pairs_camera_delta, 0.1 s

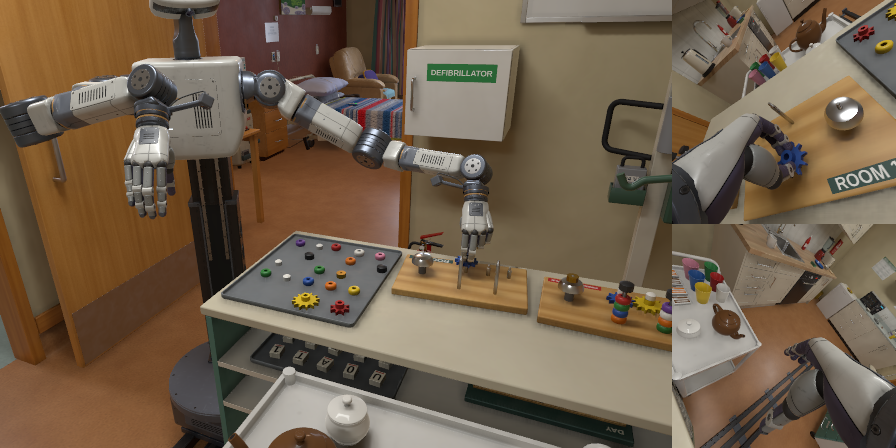R -326 -46 929, 2 92 39, 12 38 -92, 96, tips 15 -12 123, 21 106 124, 4 106 125, -13 107 122, -28 104 102. L 338 79 1258, 2 92 39, 18 -38 91, 15, tips 15 -32 124, 23 -62 125, 7 -62 125, -10 -43 56, -22 -42 51. Base. Camera 640, -2 -92 -39

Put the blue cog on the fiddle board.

R: position x=+0 y=+0 z=+0 | L: position x=+1 y=+7 z=+2 rotation rx=+0.0 ry=+0.1 rz=+0.0 grip=-14 thumb thumb_x=+0 thumb_y=-7 thumb_z=-2 index index_x=-1 index_y=+3 index_z=-1 middle middle_x=+0 middle_y=+5 middle_z=-2 ring ring_x=+0 ring_y=+0 ring_z=+0 little little_x=+1 little_y=+1 little_z=+1 | base forward=+0 left=+0 turn_left=+0.0
